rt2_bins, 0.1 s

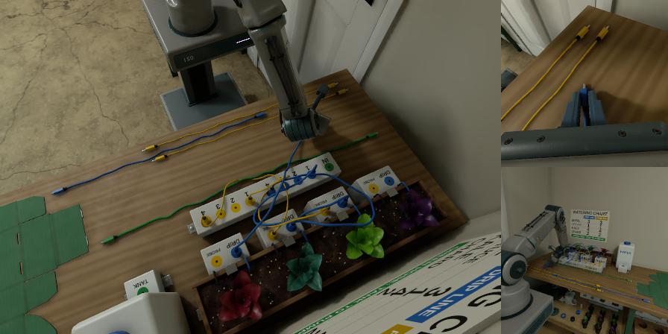R 528 204 16, -42 58 -70, 81 59 0, 12. Camera 891 -186 714, -37 18 -91, 43 90 0

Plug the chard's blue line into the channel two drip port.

0 129 127 137 128 127 129 254
